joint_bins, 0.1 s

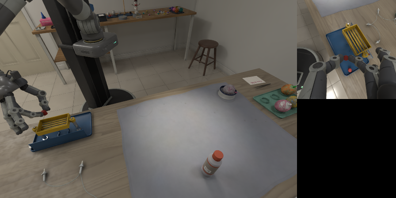R joints 62 47 -43 93 40 93 -78, 202 -586 865, 58 3 -81, 15 -99 7, 11, tips 0 -20 176, 30 95 176, 0 14 178, -30 96 176. Torso joints 654. Base. Camera 770 -785 1273, -27 68 -68, 94 35 -3

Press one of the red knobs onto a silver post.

128 128 132 124 124 137 122 1 128 129 128 128 128 128 128 126 127 128 128 128 128 128 128 128
